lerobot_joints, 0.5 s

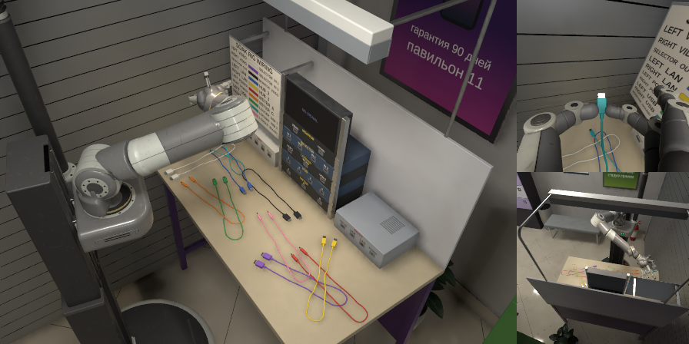R joints 19 67 66 116 -37 -7 52, 489 507 315, 9 90 -43, 100 -8 5, 9, tips 0 -19 158, 30 95 177, 0 13 160, -30 100 174. Torso joints 953. Camera 146 -994 1338, 25 68 -69, 94 -35 0
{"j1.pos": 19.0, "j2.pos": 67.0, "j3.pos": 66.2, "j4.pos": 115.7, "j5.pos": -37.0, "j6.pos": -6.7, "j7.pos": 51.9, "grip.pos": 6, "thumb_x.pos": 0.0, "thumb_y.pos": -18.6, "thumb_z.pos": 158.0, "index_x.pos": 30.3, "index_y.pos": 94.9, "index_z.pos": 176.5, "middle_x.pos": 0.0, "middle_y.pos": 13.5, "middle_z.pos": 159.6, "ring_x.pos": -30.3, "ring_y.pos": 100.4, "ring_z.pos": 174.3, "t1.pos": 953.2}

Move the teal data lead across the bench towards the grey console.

{"j1.pos": 21.4, "j2.pos": 47.2, "j3.pos": 67.2, "j4.pos": 126.0, "j5.pos": -11.7, "j6.pos": -30.9, "j7.pos": 63.6, "grip.pos": 0, "thumb_x.pos": 0.0, "thumb_y.pos": -11.6, "thumb_z.pos": 154.2, "index_x.pos": 30.3, "index_y.pos": 95.1, "index_z.pos": 176.3, "middle_x.pos": 0.0, "middle_y.pos": 2.4, "middle_z.pos": 153.5, "ring_x.pos": -30.3, "ring_y.pos": 100.7, "ring_z.pos": 174.2, "t1.pos": 952.3}
